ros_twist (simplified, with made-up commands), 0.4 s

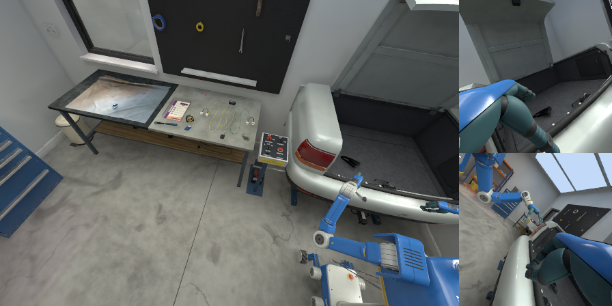R 480 -229 665, 13 40 -91, 28 87 42, 0, tips 15 36 125, 16 56 126, 7 45 63. L 538 192 694, 30 -55 -78, -84 24 -49, 96, tips 16 13 122, 21 -106 124, 5 -106 125. Base. Camera -231 976 1705, 62 7 -78, 21 -97 8

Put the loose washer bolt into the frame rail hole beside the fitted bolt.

right_twist: {linear: {x: 0.001, y: 0.003, z: 0.000}, angular: {x: 0.00, y: 0.00, z: 0.00}}
right_gripper: {position: 0.000}
right_thumb: {thumb_x: 0.000, thumb_y: 0.000, thumb_z: 0.000}
right_index: {index_x: 0.000, index_y: 0.000, index_z: 0.000}
right_middle: {middle_x: 0.000, middle_y: 0.000, middle_z: 0.000}
left_twist: {linear: {x: 0.000, y: 0.002, z: -0.001}, angular: {x: 0.00, y: 0.00, z: 0.00}}
left_gripper: {position: 0.095}
left_thumb: {thumb_x: 0.000, thumb_y: 0.000, thumb_z: 0.000}
left_index: {index_x: 0.000, index_y: 0.000, index_z: 0.000}
left_middle: {middle_x: 0.000, middle_y: 0.000, middle_z: 0.000}
cmd_vel: {linear: {x: -0.109, y: 0.026}, angular: {z: 0.000}}
